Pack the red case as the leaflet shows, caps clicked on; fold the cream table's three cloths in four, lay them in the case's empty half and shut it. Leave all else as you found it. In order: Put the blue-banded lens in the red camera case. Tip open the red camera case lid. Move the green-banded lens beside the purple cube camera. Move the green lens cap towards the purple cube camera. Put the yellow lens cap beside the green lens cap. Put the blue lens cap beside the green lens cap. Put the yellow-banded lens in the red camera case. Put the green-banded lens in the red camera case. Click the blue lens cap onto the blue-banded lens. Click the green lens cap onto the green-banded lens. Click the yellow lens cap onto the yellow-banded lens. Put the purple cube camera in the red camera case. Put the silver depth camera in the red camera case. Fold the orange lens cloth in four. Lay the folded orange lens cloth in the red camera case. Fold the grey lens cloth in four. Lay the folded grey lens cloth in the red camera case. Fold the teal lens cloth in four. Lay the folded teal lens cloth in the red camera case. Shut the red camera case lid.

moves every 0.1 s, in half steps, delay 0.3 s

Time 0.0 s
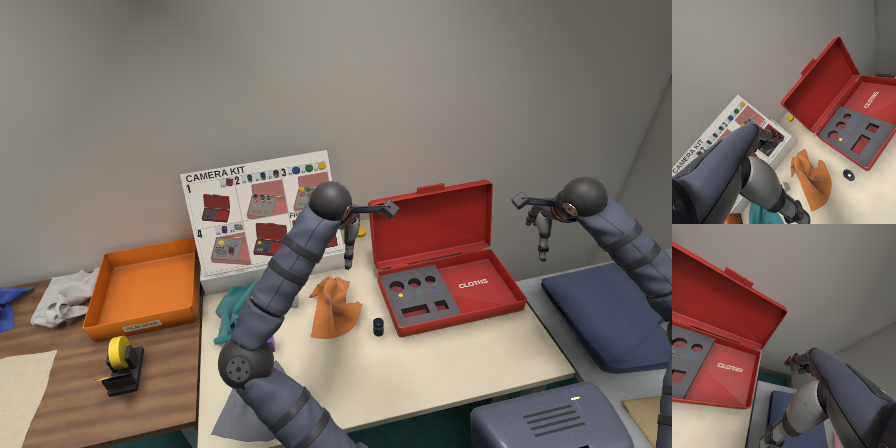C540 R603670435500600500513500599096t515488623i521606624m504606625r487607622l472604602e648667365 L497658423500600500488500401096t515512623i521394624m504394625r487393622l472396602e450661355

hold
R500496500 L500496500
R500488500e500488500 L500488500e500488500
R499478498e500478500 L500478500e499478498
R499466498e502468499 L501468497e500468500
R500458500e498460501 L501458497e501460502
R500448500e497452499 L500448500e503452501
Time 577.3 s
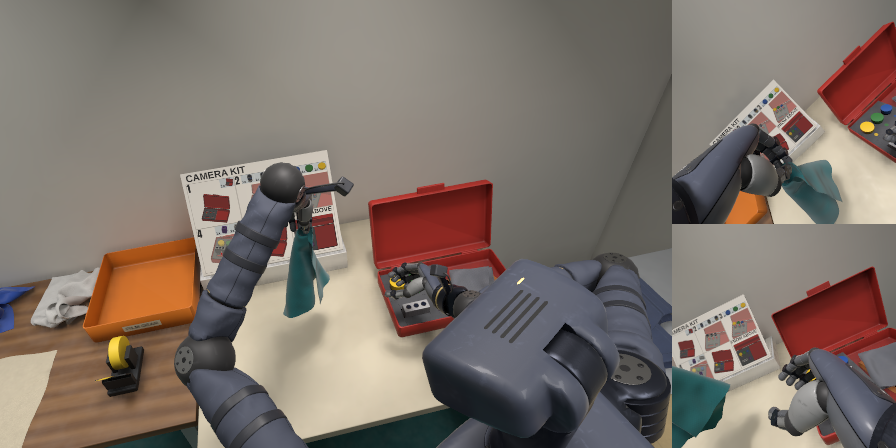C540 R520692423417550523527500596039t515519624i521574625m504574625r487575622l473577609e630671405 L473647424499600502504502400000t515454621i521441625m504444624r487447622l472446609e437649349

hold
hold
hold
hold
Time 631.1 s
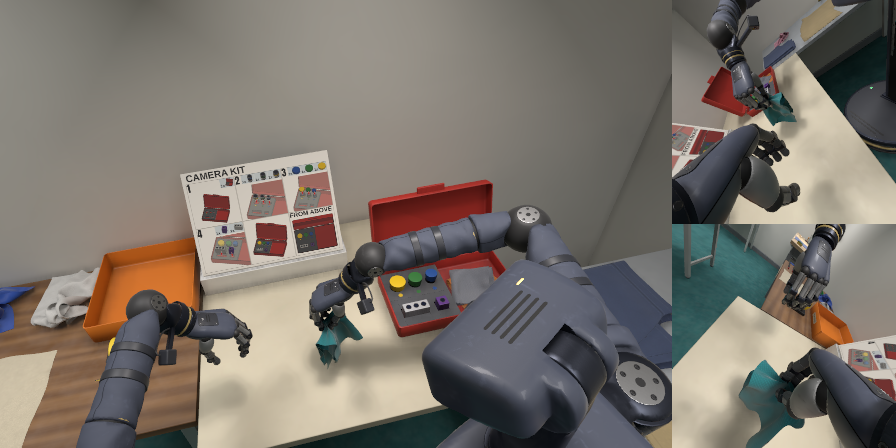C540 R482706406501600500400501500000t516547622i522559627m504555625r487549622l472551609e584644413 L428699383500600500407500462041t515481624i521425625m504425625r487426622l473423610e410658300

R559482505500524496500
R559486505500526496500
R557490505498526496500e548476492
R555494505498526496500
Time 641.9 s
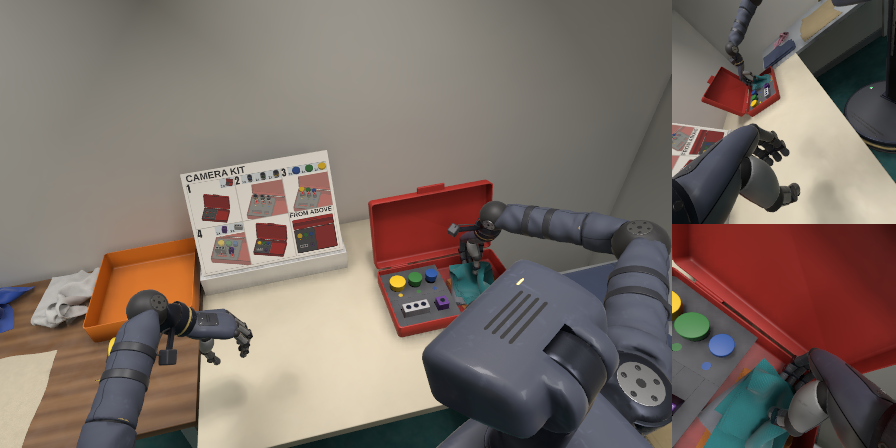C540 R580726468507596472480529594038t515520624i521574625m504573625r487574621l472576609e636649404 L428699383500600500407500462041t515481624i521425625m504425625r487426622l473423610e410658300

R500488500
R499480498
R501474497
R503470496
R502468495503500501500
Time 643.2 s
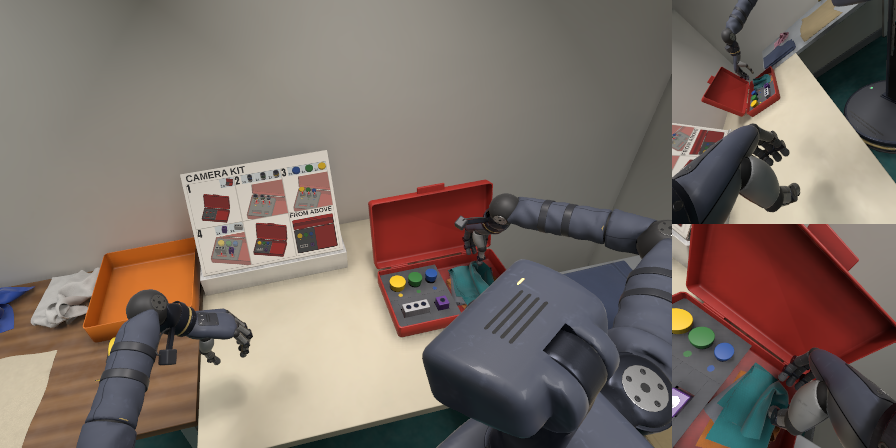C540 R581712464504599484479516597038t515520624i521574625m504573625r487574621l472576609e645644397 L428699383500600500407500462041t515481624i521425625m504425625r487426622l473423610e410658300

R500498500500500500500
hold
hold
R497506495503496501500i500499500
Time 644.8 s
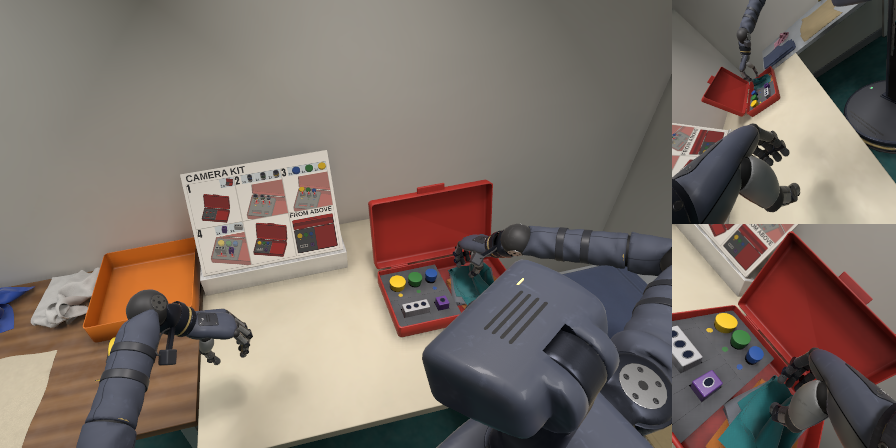C540 R573718458496600507448492585029t515526624i521569625m504571625r487570621l472573609e653650391 L428699383500600500407500462041t515481624i521425625m504425625r487426622l473423610e410658300

R496542493505492504500i500499500
R498534496504494503500
R499522498e495502503
R499510498501498502500
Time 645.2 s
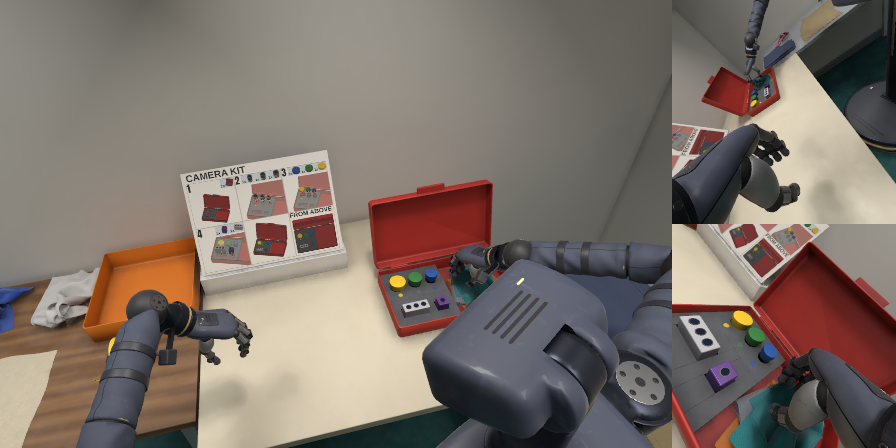C540 R572727456491599513440485578030t515524624i521570625m504570625r487570621l472572609e654654390 L428699383500600500407500462041t515481624i521425625m504425625r487426622l473423610e410658300

hold
hold
hold
R507498501
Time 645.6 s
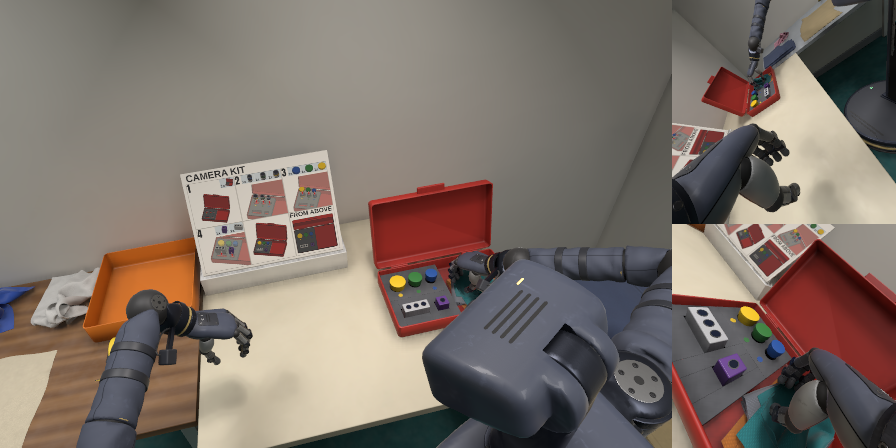C540 R571730455490599514438483577030t515524624i521569625m504570625r487570621l472572609e653655391 L428699383500600500407500462041t515481624i521425625m504425625r487426622l473423610e410658300

R514498504
R521498505
R523496506
R525496505
R525496505
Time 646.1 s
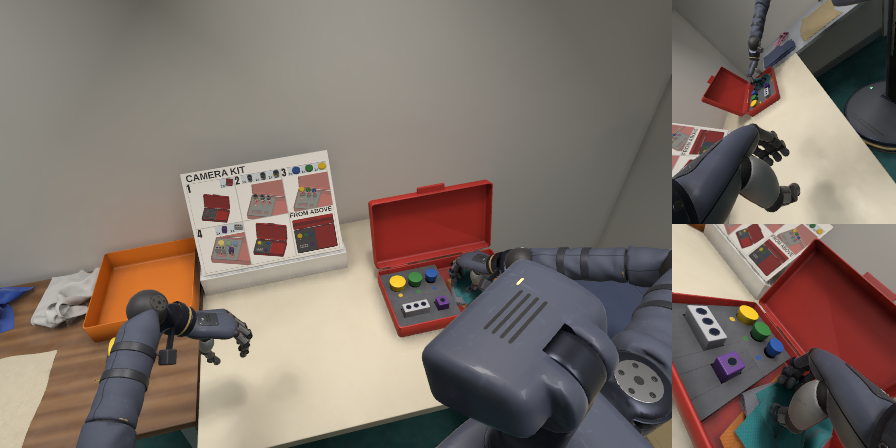C540 R573730456490599514438483577030t515524624i521569625m504570625r487570621l472572609e655654389 L428699383500600500407500462041t515481624i521425625m504425625r487426622l473423610e410658300

R526496506
R526496506
R525494505
R525492505
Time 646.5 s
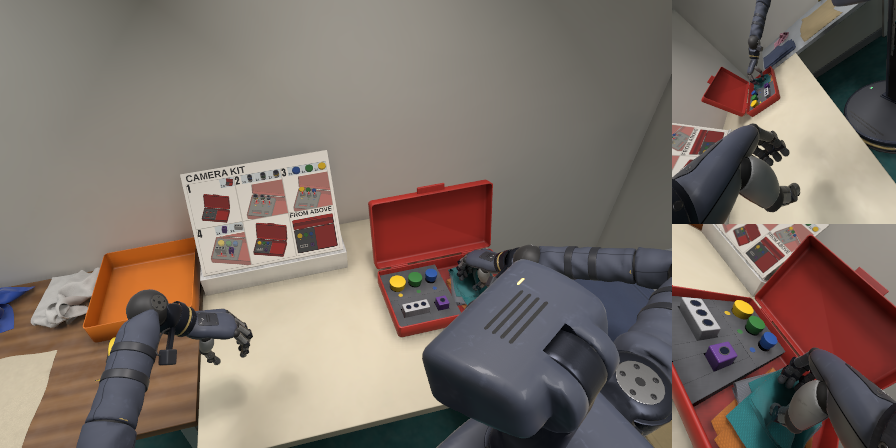C540 R578729457490599514438483577030t515524624i521569625m504570625r487570621l472572609e657654386 L428699383500600500407500462041t515481624i521425625m504425625r487426622l473423610e410658300

R526492506
R525492505
R525492505
R525490505
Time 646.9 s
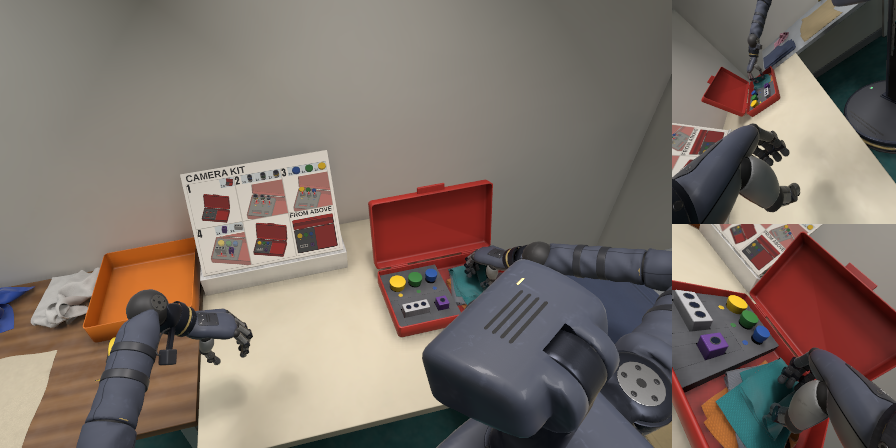C540 R584728458490599514439483577030t515524624i521569625m504570625r487570621l472572609e659654384 L428699383500600500407500462041t515481624i521425625m504425625r487426622l473423610e410658300

R523490506
R521486505
R518482504
R515478503
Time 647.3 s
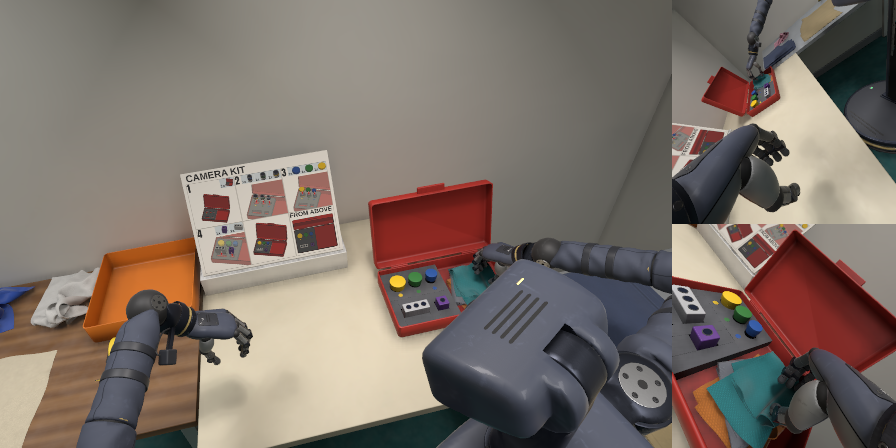C540 R589726459490599514439483577030t515524624i521569625m504570625r487570621l472572609e661654381 L428699383500600500407500462041t515481624i521425625m504425625r487426622l473423610e410658300

R513476502500502500500
R507476501
R500474500500504500500
R497474499500506500500
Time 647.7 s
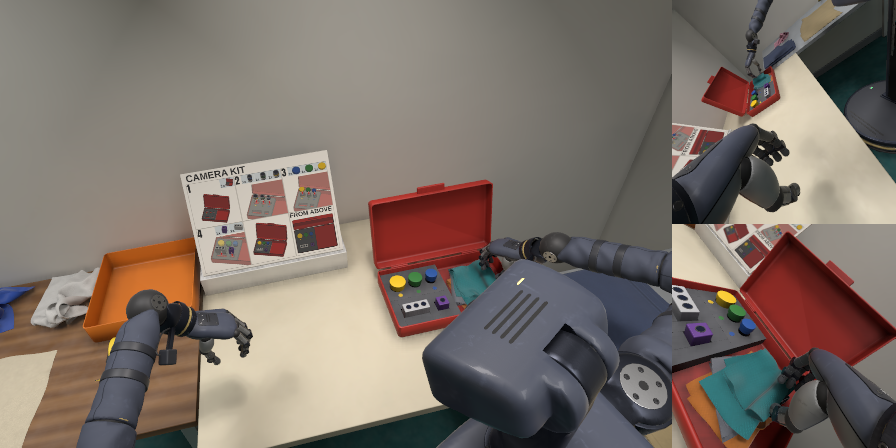C540 R593722460490599514439483577030t515524624i521569625m504570625r487570621l472572609e664654378 L428699383500600500407500462041t515481624i521425625m504425625r487426622l473423610e410658300

R495474498500508500500
R495474498500508500500
R495474498500508500500
R495474498500508500500
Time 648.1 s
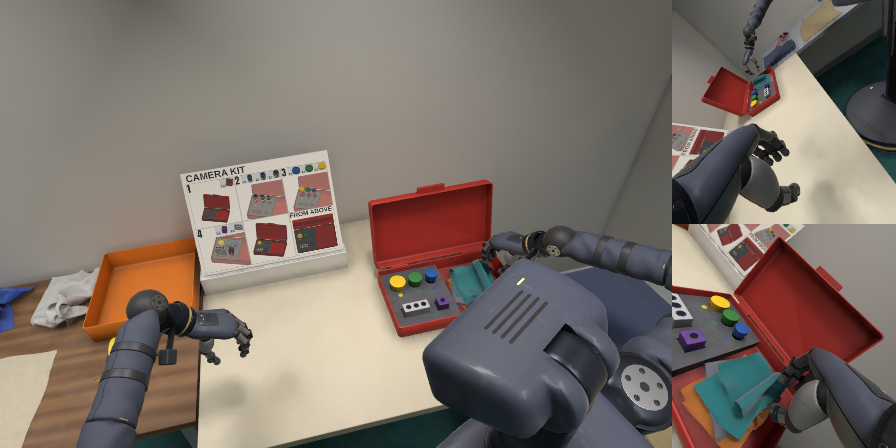C540 R593716460490599514441483579030t515524624i521569625m504570625r487570621l472572609e664654377 L428699383500600500407500462041t515481624i521425625m504425625r487426622l473423610e410658300

R495480498500506500500
R496488497
R497494499500502500500
hold
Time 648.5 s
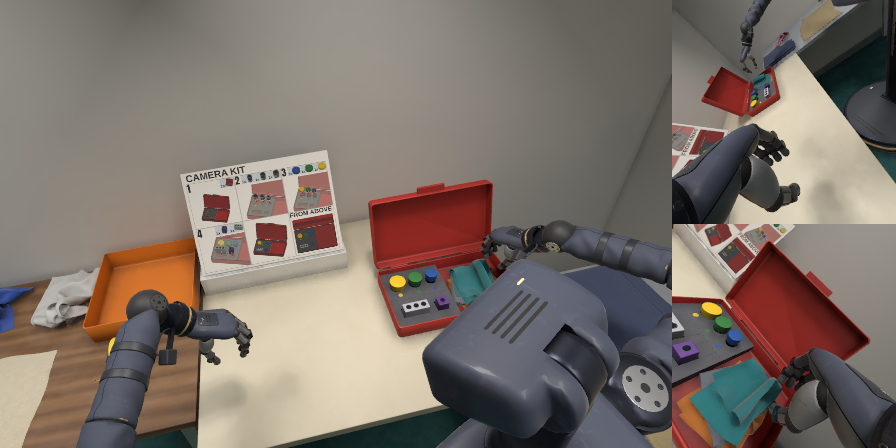C540 R592711460491599515446483583030t515524624i521569625m504570625r487570621l472572609e665654376 L428699383500600500407500462041t515481624i521425625m504425625r487426622l473423610e410658300

hold
hold
R493502499500498500500t500499500i500501500r500501500l500501500
R485506497500496500500t500497500i500503500m500502500r500502500l500502500
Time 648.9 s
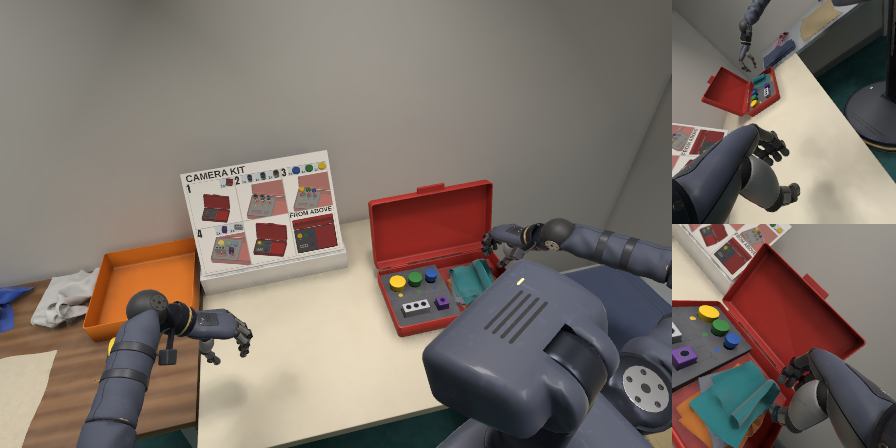C540 R592710460491599515447483583030t515524624i521569625m504570625r487570621l472572609e665654376 L428699383500600500407500462041t515481624i521425625m504425625r487426622l473423610e410658300

R479508495500496500500
R475510495500494500500t500497500i500503500m500503500r500503500l500503500
R472510495500494500500i500502500
R470510495500494500500t500498500i500502500m500503500r500502500l500502500
R473512496500494500500i500502500m500502500
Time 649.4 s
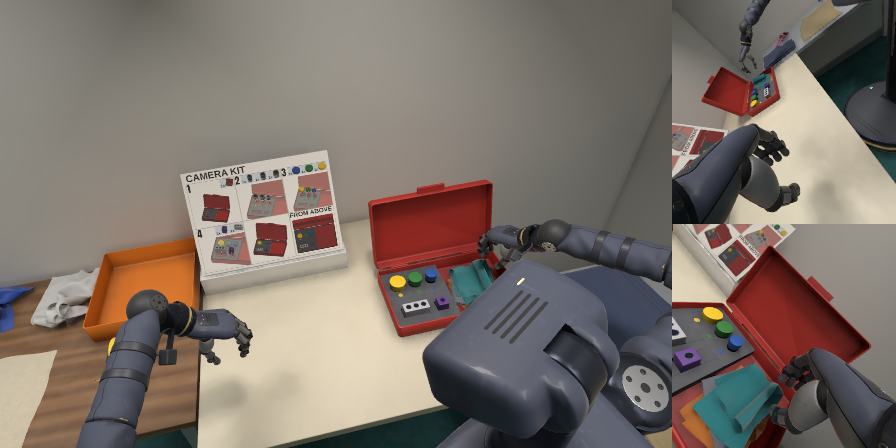C540 R589711459491599515446483582034t515522624i521571625m504571625r487572621l472574609e664653378 L428699383500600500407500462041t515481624i521425625m504425625r487426622l473423610e410658300

R478516496r500501500
R483522498500498500500
R486526499500498500500
R488528499500498500500
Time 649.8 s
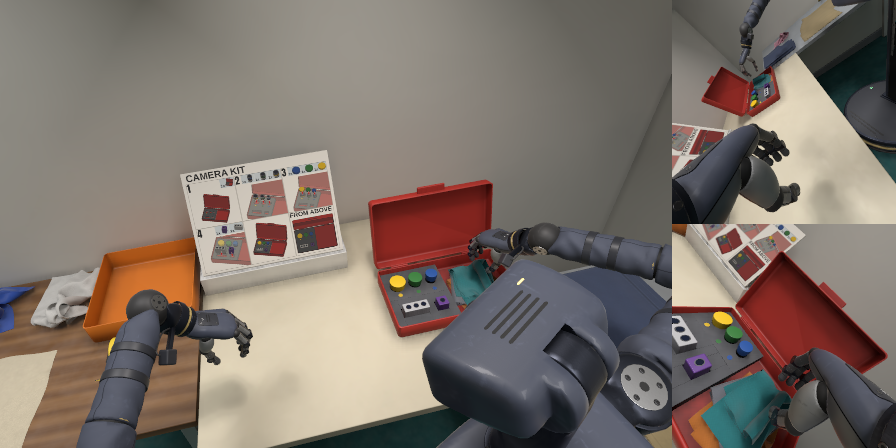C540 R583713458491599514442483580039t515520624i521574625m504574625r487574621l472576609e661653381 L428699383500600500407500462041t515481624i521425625m504425625r487426622l473423610e410658300

R490528498500498500500
R496528500
R504526503
R515520503
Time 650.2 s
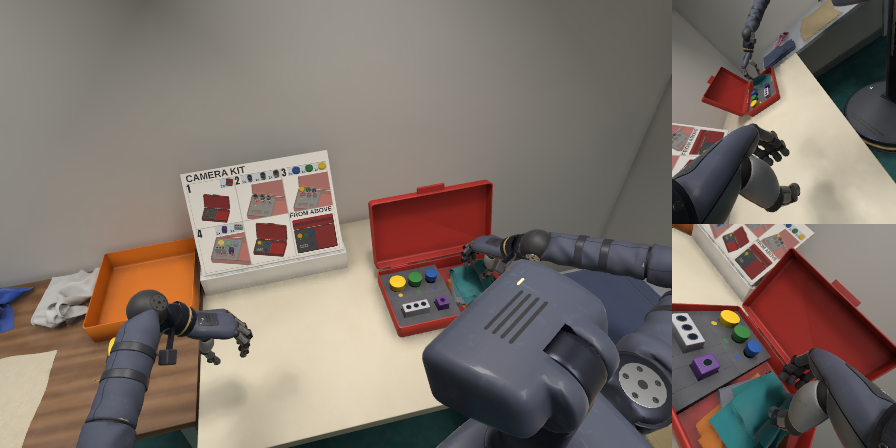C540 R579719458491599514440483579039t515520624i521575625m504575625r487575621l472576609e659653385 L428699383500600500407500462041t515481624i521425625m504425625r487426622l473423610e410658300

R525512505
R531506506
R531504506
R528506505499500498500
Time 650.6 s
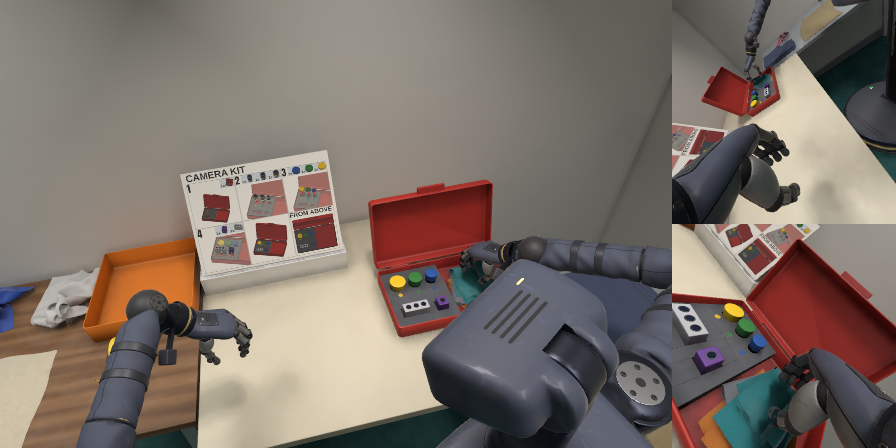C540 R580724458491599514440483578039t515520624i521575625m504575625r487575621l472576609e658654385 L428699383500600500407500462041t515481624i521425625m504425625r487426622l473423610e410658300

R526508506496500497500
R519506506496500497500
R514504504496500497500
hold
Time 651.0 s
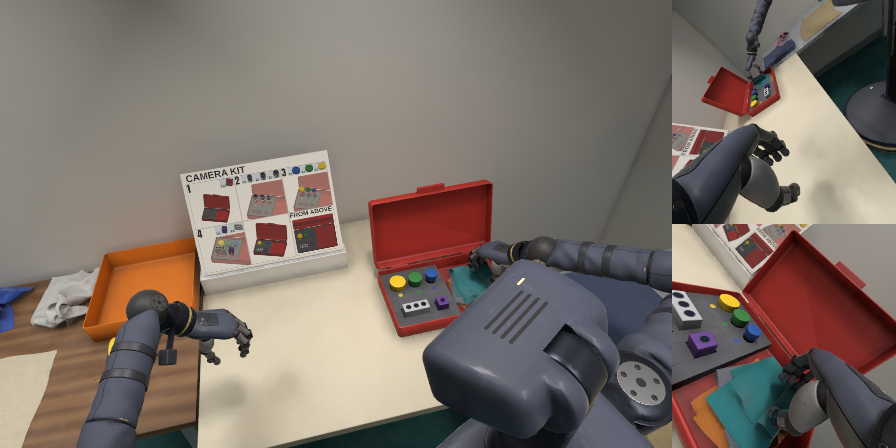C540 R587726460491599513440484578039t515520624i521575625m504575625r487575621l472576609e660655382 L428699383500600500407500462041t515481624i521425625m504425625r487426622l473423610e410658300

hold
hold
hold
hold
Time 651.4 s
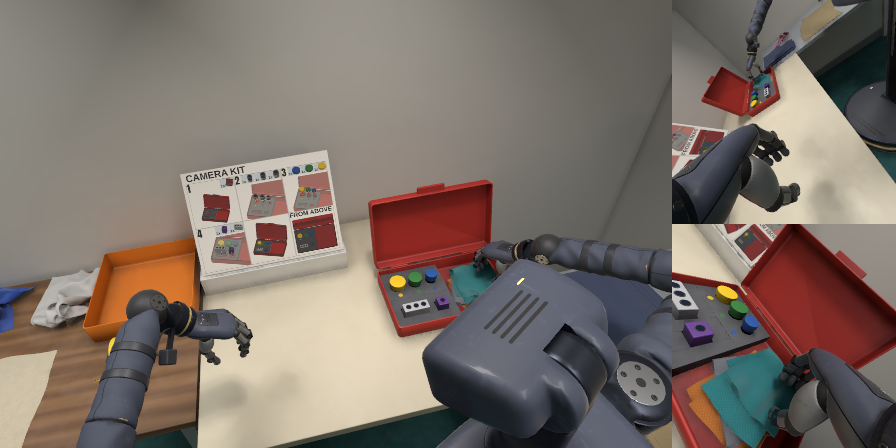C540 R590727460493599511440487579039t515520624i521575625m504575625r487575621l472576609e660654382 L428699383500600500407500462041t515481624i521425625m504425625r487426622l473423610e410658300

R500502500
R503504501
R504508500497500499500
R505508502496500497500
R505510502496500497500
R505510502496500497500
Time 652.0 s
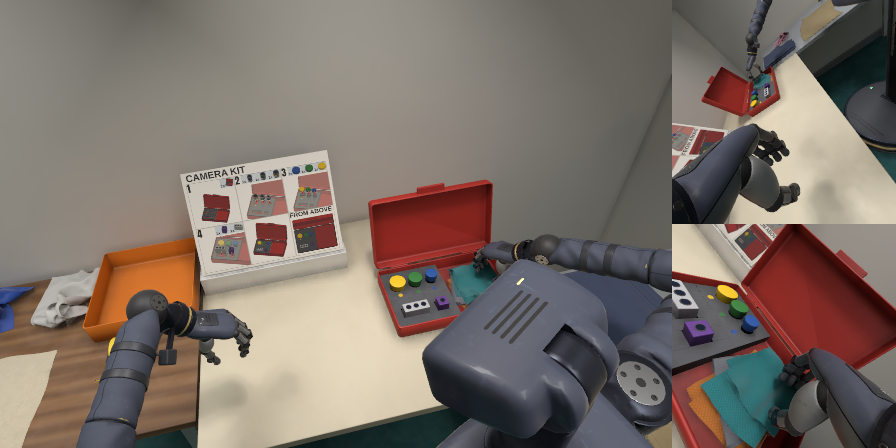C540 R590727461493599510440487579039t515520624i521575625m504575625r487575621l472576609e660655383 L428699383500600500407500462041t515481624i521425625m504425625r487426622l473423610e410658300

R505510502495500496500
R505510502495500496500
R503512501496500497500
R501512502496500497500
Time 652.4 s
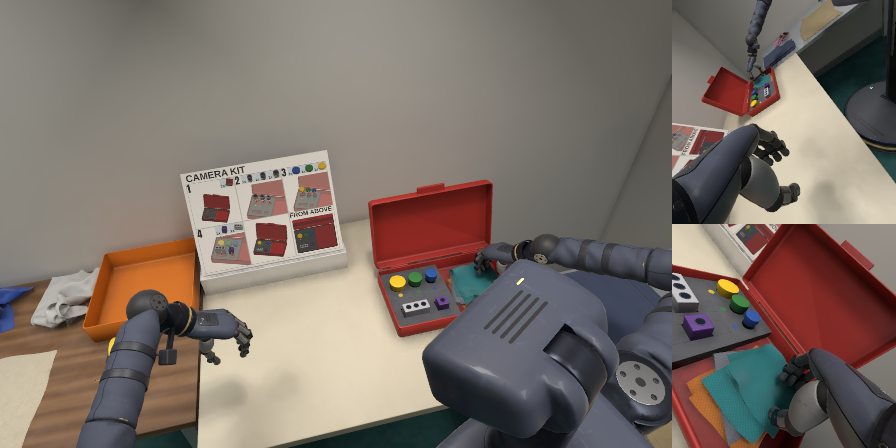C540 R591730461495600507440491579039t515520624i521575625m504575625r487575621l472576609e659654384 L428699383500600500407500462041t515481624i521425625m504425625r487426622l473423610e410658300

R501512502495500496500
R501508502495500496500
R503506501t500499500
hold
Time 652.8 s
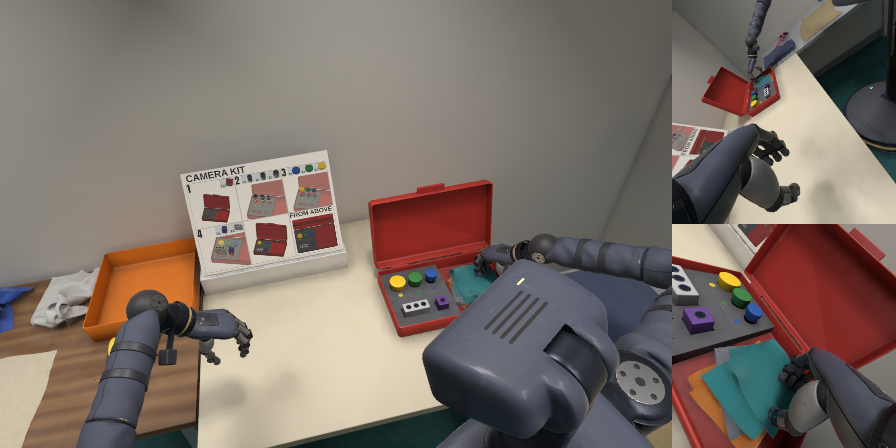C540 R592732461497600505439495579039t515520624i521575625m504575625r487575621l472576609e658655385 L428699383500600500407500462041t515481624i521425625m504425625r487426622l473423610e410658300

hold
hold
hold
R500502500
hold
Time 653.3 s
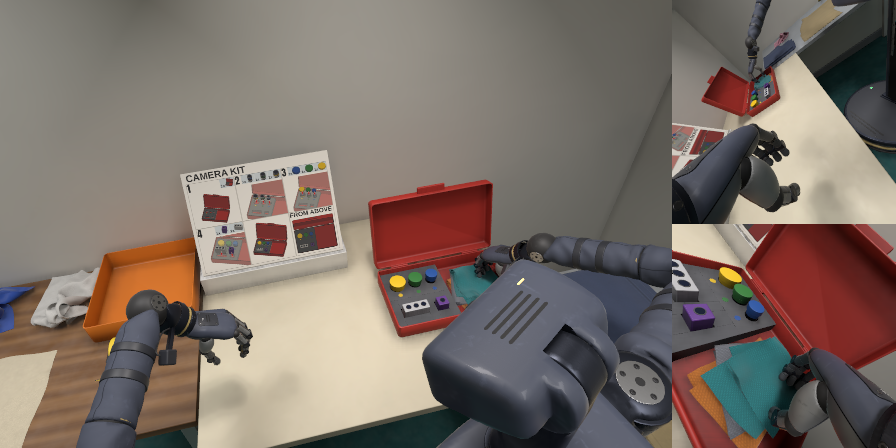C540 R592733461499600503439497579039t515520624i521574625m504575625r487575621l472576609e657654386 L428699383500600500407500462041t515481624i521425625m504425625r487426622l473423610e410658300

R500502500
R500502500t500498501
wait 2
R500490500m500500501
R500480500
R500468500t500499500
R497458499t500501500
R495456498501506502500t500501499m500500499
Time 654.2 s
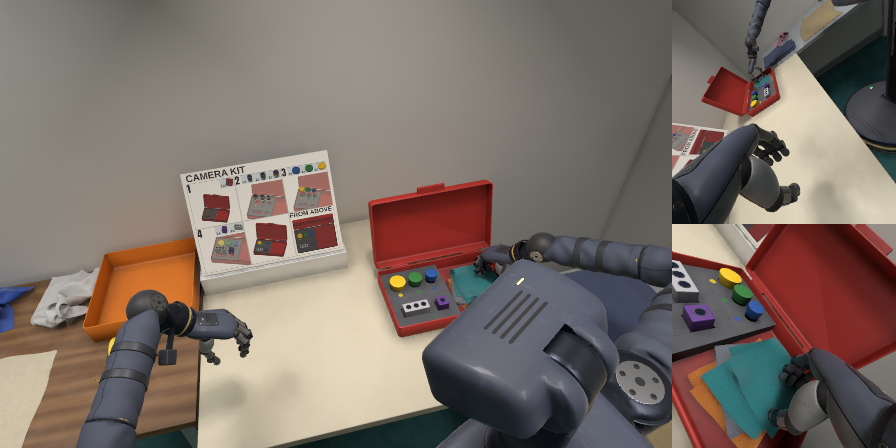C540 R592731461499600503439497579041t515518625i521574625m504575626r487575621l472576609e658654386 L428699383500600500407500462041t515481624i521425625m504425625r487426622l473423610e410658300

R492458498503510501500
R487458498503514501500
R485458497504516503500
R486460494504516503500
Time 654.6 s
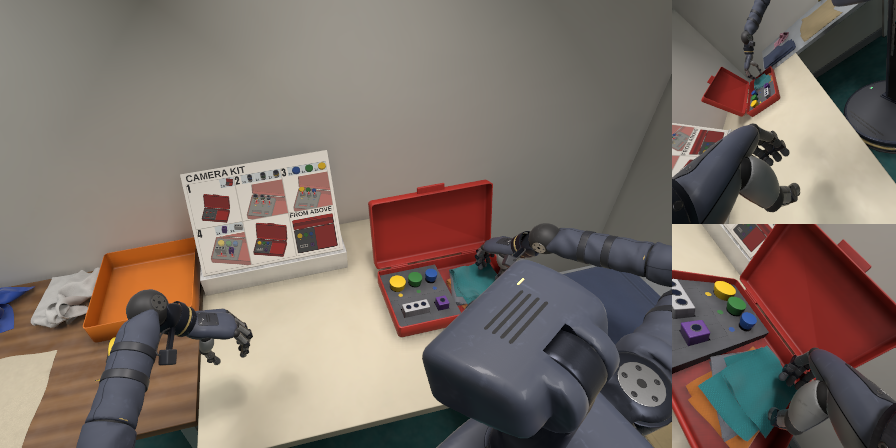C540 R591722461498600504442496582040t515519624i521574625m504574625r487575621l472576609e659653384 L428699383500600500407500462041t515481624i521425625m504425625r487426622l473423610e410658300

R486460494504516503500
R485460497504518503500
R485462497504516503500
R489470497503512501500
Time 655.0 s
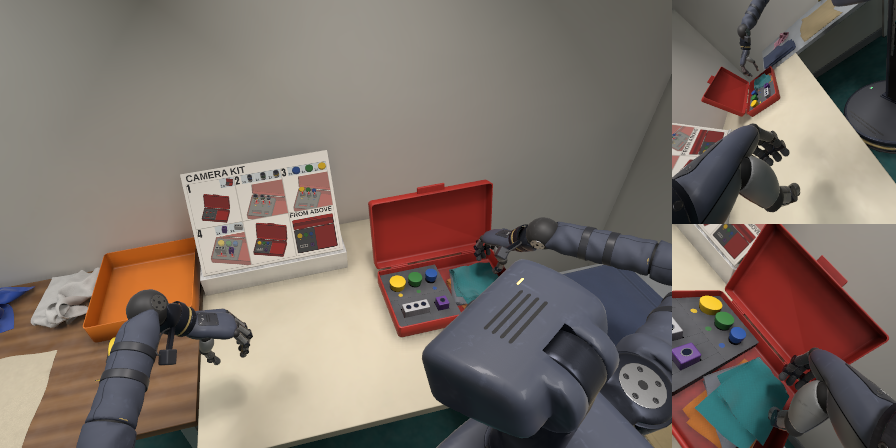C540 R588713460497600507453492588040t515519624i521574625m504575625r487575621l472576609e660652383 L428699383500600500407500462041t515481624i521425625m504425625r487426622l473423610e410658300

R492480498503508501500
R496490500
hold
hold
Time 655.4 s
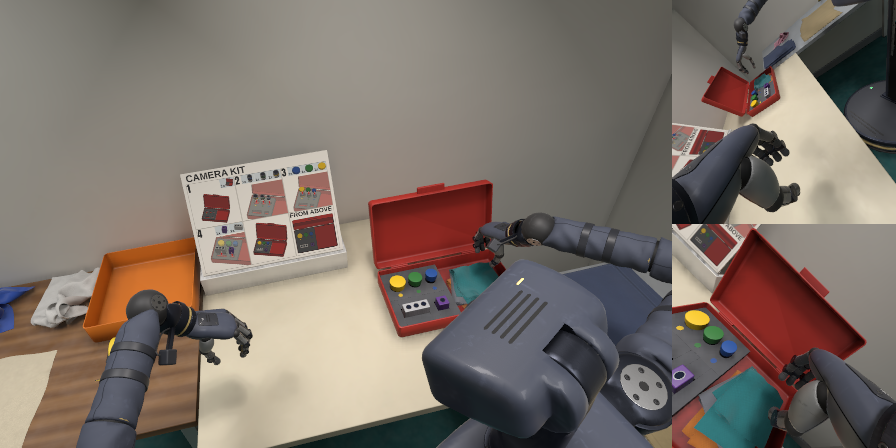C540 R586707460497599510462490592040t515519624i521574625m504575625r487575621l472576609e660651383 L428699383500600500407500462041t515481624i521425625m504425625r487426622l473423610e410658300

hold
R494508492500498496500i500499500
R484516483502496492500r500499500
R477524478505494488500t500505500i500497500m500499500
R473530476505492484500t500502500i500499500m500498500l500499500
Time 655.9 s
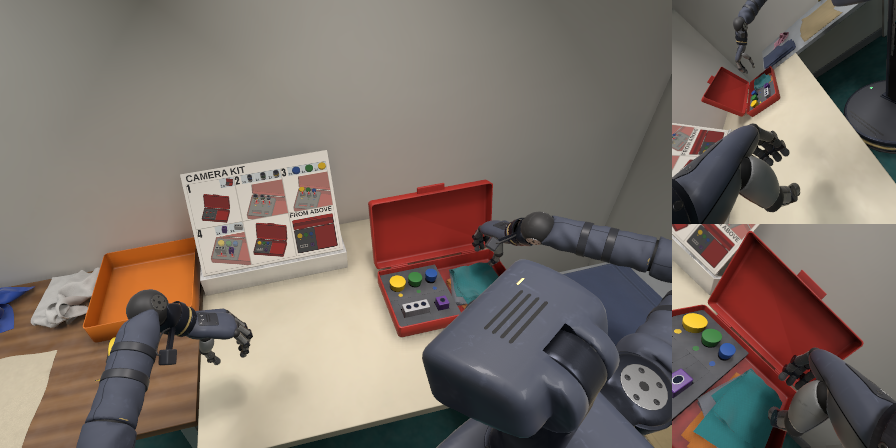C540 R585707460497599510462489592040t515519624i521574625m504575625r487575621l472576609e660651383 L428699383500600500407500462041t515481624i521425625m504425625r487426622l473423610e410658300

R470532473507492483500t500505500i500497500e480490522
R470532473507492483500t500499500i501500500r500499500e476494527
R471530475505492484500i500501500e476498527
R471534472505492484500t500499500i500501500m500499500l500499500
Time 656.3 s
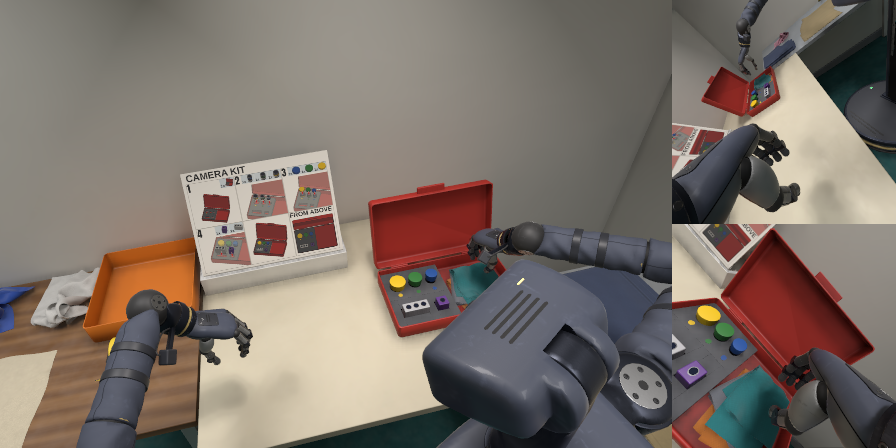C540 R581712455506599513456491589036t515522624i521572625m504573625r487574621l472576609e656651387 L428699383500600500407500462041t515481624i521425625m504425625r487426622l473423610e410658300

R475538475508492485500
R480542479508492485500
R487544484509492486500
R494544489509492488500
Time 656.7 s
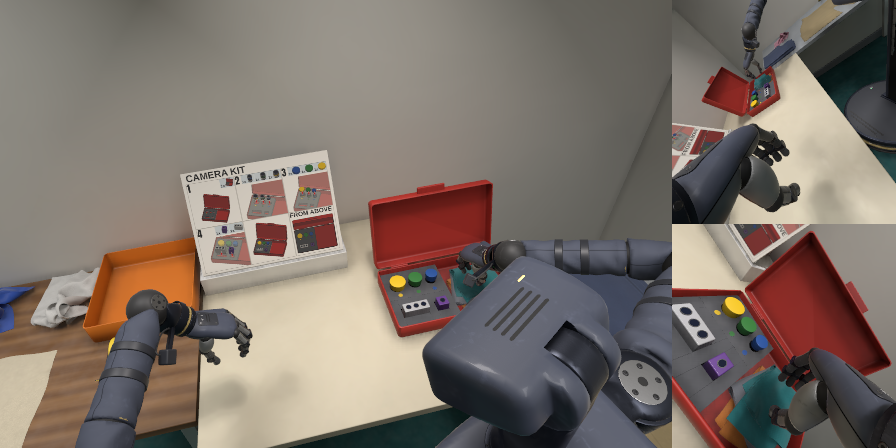C540 R575719449518597519450492586036t515522624i521573625m504572625r487573621l472575609e651651393 L428699383500600500407500462041t515481624i521425625m504425625r487426622l473423610e410657300

R499536494507494492500
R500524496505496493500e489504508 Le499500498
R501512497503498496500e496498505
hold
